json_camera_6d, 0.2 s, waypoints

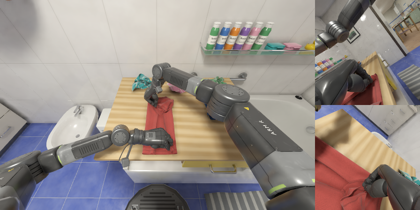R -12 -2 693, 34 65 68, -94 19 29, 0, tips 14 46 123, 22 49 125, 4 47 125, -13 48 122, -28 49 109. L 49 194 533, 55 55 63, -84 39 38, 0, tips 13 -49 122, 21 -45 124, 5 -52 128, -12 -47 122, -28 -49 109. Base. Head 0 45. Camera 1373, 0 -67 -74
{"right": {"position": [-0.012, -0.002, 0.693], "rotation": [-0.059, 0.737, -0.674, -0.939, 0.188, 0.289], "gripper": 0.000, "thumb": [0.014, 0.046, 0.123], "index": [0.022, 0.049, 0.125], "middle": [0.004, 0.047, 0.125], "ring": [-0.013, 0.048, 0.122], "little": [-0.028, 0.049, 0.109]}, "left": {"position": [0.049, 0.194, 0.533], "rotation": [0.041, 0.739, -0.672, -0.837, 0.393, 0.381], "gripper": 0.000, "thumb": [0.013, -0.049, 0.122], "index": [0.021, -0.045, 0.124], "middle": [0.005, -0.052, 0.128], "ring": [-0.012, -0.047, 0.122], "little": [-0.028, -0.049, 0.109]}, "base": [0.000, 0.000, 0.000], "head": [0.002, 0.784]}

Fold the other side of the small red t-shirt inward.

{"right": {"position": [-0.012, -0.002, 0.693], "rotation": [-0.059, 0.737, -0.674, -0.939, 0.189, 0.289], "gripper": 0.000, "thumb": [0.016, 0.035, 0.123], "index": [0.022, 0.063, 0.126], "middle": [0.004, 0.060, 0.125], "ring": [-0.013, 0.066, 0.122], "little": [-0.029, 0.067, 0.110]}, "left": {"position": [0.049, 0.194, 0.533], "rotation": [0.041, 0.739, -0.672, -0.837, 0.393, 0.381], "gripper": 0.000, "thumb": [0.015, -0.034, 0.124], "index": [0.022, -0.060, 0.126], "middle": [0.004, -0.062, 0.126], "ring": [-0.012, -0.064, 0.122], "little": [-0.029, -0.064, 0.110]}, "base": [0.000, 0.000, 0.000], "head": [0.002, 0.784]}
